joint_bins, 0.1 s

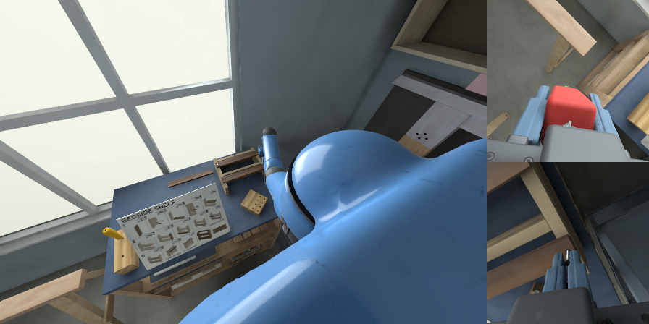R joints 45 40 50 0 -90 -8, 491 -626 989, 0 0 -100, -60 -80 0, 7. L joints 37 35 89 8 -105 -19, 578 548 1165, 35 9 -93, 24 -97 0, 46. Torso joints 835. Base. Head -43 48. Camera 88 -54 1759, 48 -46 -75, -69 -73 0

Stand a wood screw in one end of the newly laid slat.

128 128 126 128 130 128 22 128 128 128 128 128 128 98 128 128 128 128 128 128
